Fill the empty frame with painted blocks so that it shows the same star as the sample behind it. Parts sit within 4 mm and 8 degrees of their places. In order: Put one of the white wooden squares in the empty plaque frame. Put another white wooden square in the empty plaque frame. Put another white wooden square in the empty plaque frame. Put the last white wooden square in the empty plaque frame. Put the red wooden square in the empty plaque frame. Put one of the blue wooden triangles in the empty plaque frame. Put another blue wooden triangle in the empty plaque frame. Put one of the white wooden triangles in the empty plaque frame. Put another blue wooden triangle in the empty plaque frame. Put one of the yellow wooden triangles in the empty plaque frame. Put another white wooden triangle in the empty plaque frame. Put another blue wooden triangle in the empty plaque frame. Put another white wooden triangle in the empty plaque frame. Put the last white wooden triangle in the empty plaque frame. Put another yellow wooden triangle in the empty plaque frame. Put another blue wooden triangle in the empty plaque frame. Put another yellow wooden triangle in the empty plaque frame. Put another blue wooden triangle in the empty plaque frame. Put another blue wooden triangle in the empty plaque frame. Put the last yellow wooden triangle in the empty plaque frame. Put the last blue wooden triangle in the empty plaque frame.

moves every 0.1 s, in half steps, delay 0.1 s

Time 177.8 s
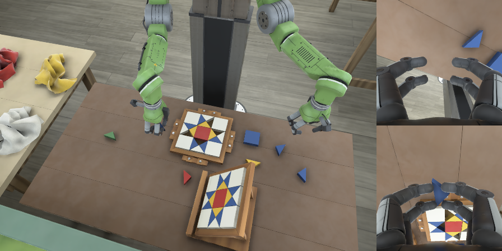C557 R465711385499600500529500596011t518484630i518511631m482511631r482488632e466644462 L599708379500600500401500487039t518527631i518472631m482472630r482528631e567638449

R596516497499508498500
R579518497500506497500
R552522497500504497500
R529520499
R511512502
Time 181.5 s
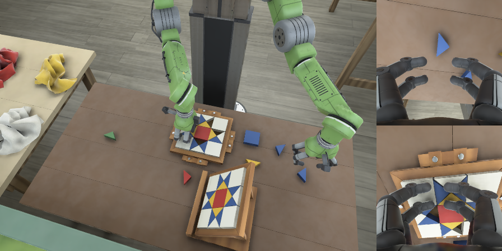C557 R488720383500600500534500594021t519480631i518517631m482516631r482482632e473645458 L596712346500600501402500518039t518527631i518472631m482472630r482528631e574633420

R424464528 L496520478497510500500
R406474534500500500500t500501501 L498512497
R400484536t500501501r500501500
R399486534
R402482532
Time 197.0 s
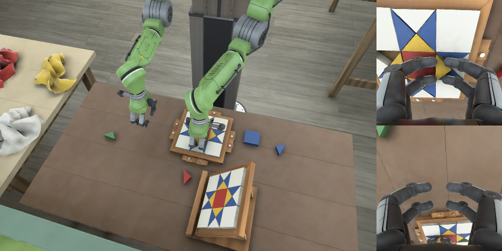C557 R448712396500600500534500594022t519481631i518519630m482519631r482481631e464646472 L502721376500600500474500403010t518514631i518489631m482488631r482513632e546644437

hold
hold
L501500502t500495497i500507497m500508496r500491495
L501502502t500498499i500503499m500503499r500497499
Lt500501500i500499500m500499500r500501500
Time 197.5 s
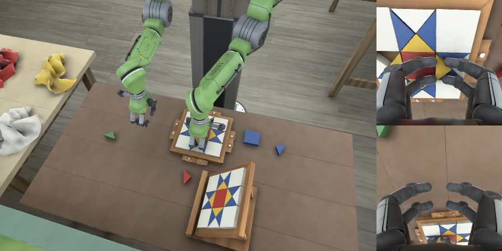C557 R448712396500600500534500594022t519481631i518519630m482519631r482481631e464646472 L502721376500600500474500403010t518514631i518489631m482488631r482513632e546644437

Lt500502500
Lt500503500i500498500m500497500r500503500
L501496502t500504500i500494500m500494500r500505500
L508486501500496500500t500509500i500489500m500489500r500510500
L522476499500490500500t500512500i500485500m500486500r500513500
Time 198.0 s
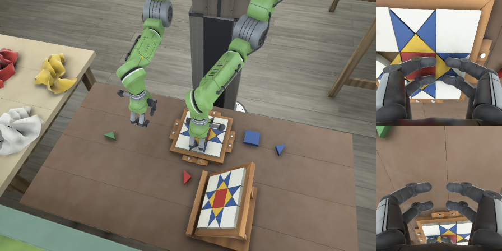C557 R448712396500600500534500594022t519481631i518519630m482519631r482481631e464646472 L502722376500600500474500403015t518517631i518487631m482486631r482515632e546644437

L543474498500480500500t500508500r500510499
L562474494500470500500
L577478494500466500500m500498499
L580482491500464500500
L581488493502464499500
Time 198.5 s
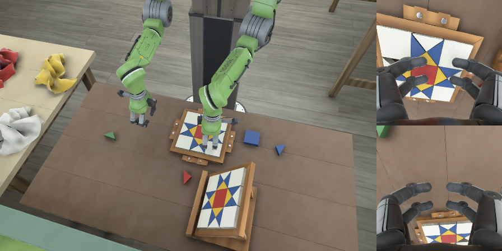C557 R448712396500600500534500594022t519481631i518519630m482519631r482481631e464646472 L512716374499600499491499400040t518528631i518472631m482472631r482527631e552645442

L581492493502464499500
L583496492502464499500
L583498492500464497500
L581498493499464498500
L582500494499464498500
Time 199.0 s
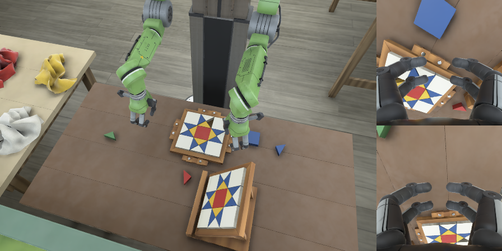C557 R448712396500600500534500594022t519481631i518519630m482519631r482481631e464646472 L536713372499600500527500404040t518528631i518472631m482473630r482528631e558645445

L583498492499464498500
L583498492500464497500
L581498493502464499500
L581496493500464500500
L581496493499464498500
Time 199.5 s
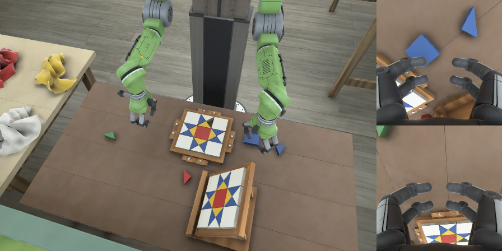C557 R448712396500600500534500594022t519481631i518519630m482519631r482481631e464646472 L558713369499600500557501418040t518528631i518472631m482473630r482528631e562646446

L580496494500466497500
L571500495500470497500
L558504495499474498500
L538512497499482498500
L519514499500490500500
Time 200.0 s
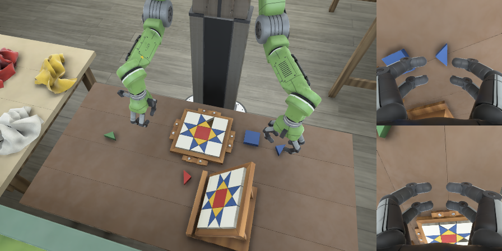C557 R448712396500600500534500594022t519481631i518519630m482519631r482481631e464646472 L577713367499600500579500438040t518528631i518472631m482473630r482528631e565645443

L506508501
L500502503499498498500
hold
hold
hold
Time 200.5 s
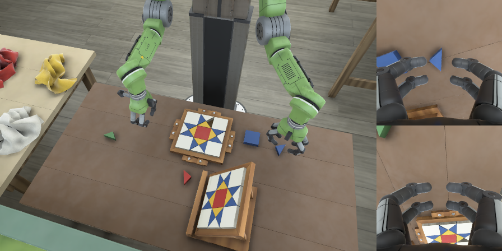C557 R448712396500600500534500594022t519481631i518519630m482519631r482481631e464646472 L580716367500600499582500443040t518528631i518472631m482473630r482528631e565646443

hold
hold
L498498501
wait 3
L498514501t500494500i500506499m500505500r500495500
L496530501
L496540501r500495500
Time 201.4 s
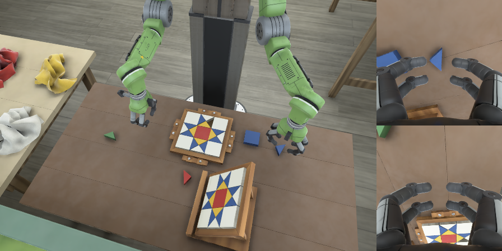C557 R448712396500600500534500594022t519481631i518519630m482519631r482481631e464646472 L579717367500600499582500442038t518527631i518473631m482473630r482527631e565646443

L498538501500500500500i500505500m500505500r500495500
L500528503t500499500i500505500m500505500r500495500
L501512502t500498500m500505500r500495500
Lt500497500i500505500m500505500r500495500
Lt500497500i500505500m500505500r500495500
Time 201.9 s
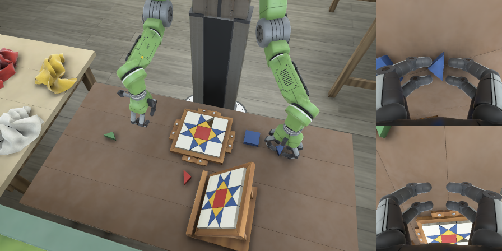C557 R448712396500600500534500594022t519481631i518519630m482519631r482481631e464646472 L579725367500600500582500443024t518521631i518481630m482481630r482519631e565647441

Lt500496500i500505500m500505500r500495500
Lt500496500i500505500m500505500r500495500
Lt500496500i500505500m500505500r500495500
Lt500496500i500505500m500505500r500495500
Lt500496500i500505500m500505500r500495500
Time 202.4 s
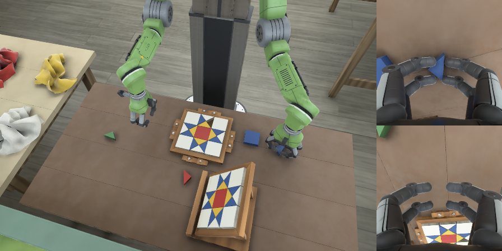C557 R448712396500600500534500594022t519481631i518519630m482519631r482481631e464646472 L579725367500600500582500443012t518515631i518488630m482488630r482512631e565647441

L500500503t500499498i500503498m500503498r500497498
Lt500497497i500506496m500506496r500493496
Lt500494495i500510493m500510493r500490493
hold
hold
